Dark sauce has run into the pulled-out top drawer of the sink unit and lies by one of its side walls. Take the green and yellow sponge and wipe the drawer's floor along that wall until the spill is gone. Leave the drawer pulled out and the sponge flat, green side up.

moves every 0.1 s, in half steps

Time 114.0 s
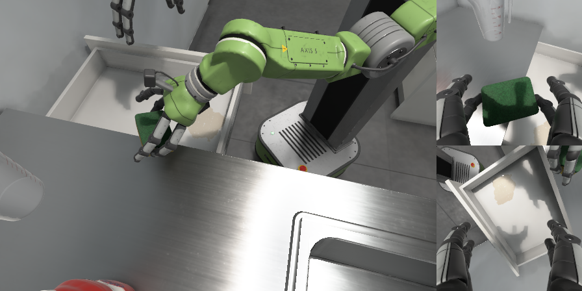C560 R460586379500600496431498427126t518426647i518574647m482574647r482426647e522546422 L460607320425565490487500599126t518573647i518428647m482448646r482551646e578586353

L495502414497458501500
L494502415497458501500
L494500415499460502500
L494500415499460502500
L494500415498458499500
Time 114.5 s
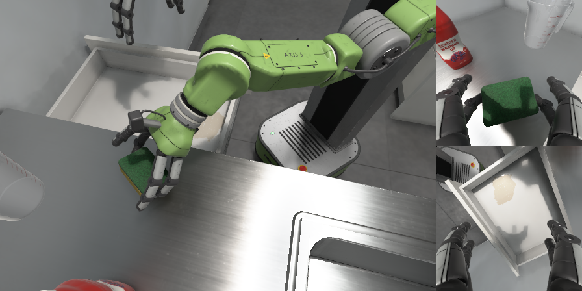C560 R460586379500600496431497427126t518426647i518574647m482574647r482426647e522546422 L458607297433565464453499588126t518573647i518428647m482448646r482551646e571582348

L492500414498458499500
L491500416499460502500
L494504427499462502500
L496508440497468501500
L499518455498478499500
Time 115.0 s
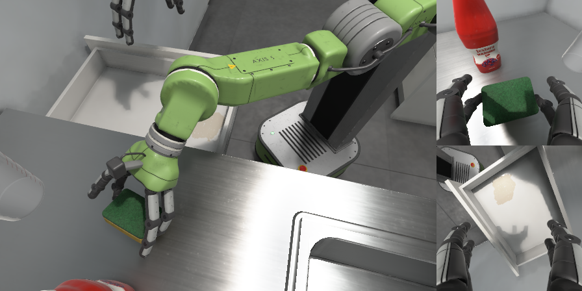C560 R460586379500600496431497427126t518426647i518574647m482574647r482426647e522546422 L456609274450564443425500566126t518573647i518428647m482448646r482551646e560572342

L499528467
L500538477499496502500
L500544484
L501540491
L501528494
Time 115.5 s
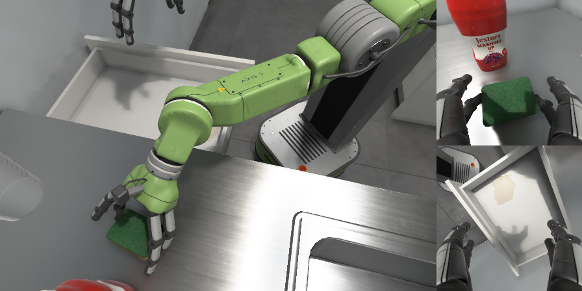C560 R460586379500600496431498427126t518426647i518574647m482574647r482426647e522546422 L455619269451564441423500563126t518573647i518428647m482448646r482551646e556570339

L503514499
hold
hold
hold
hold
